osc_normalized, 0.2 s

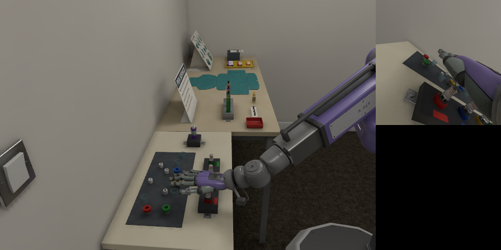R 649 348 23, 51 3 -86, 86 7 51, 26, tips 56 104 74, 27 141 92, 5 149 97, -18 142 92, -39 120 81. Base. Camera 423 1030 671, 28 -84 -46, -96 -29 -6

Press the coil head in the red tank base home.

[0.000, -0.001, -0.074, 0.000, 0.000, 0.000, 0.43, 0.000, 0.000, 0.000, 0.000, 0.000, 0.000, 0.000, 0.000, 0.000, 0.000, 0.000, 0.000, 0.000, 0.000, 0.000, 0.000, 0.000, 0.000]
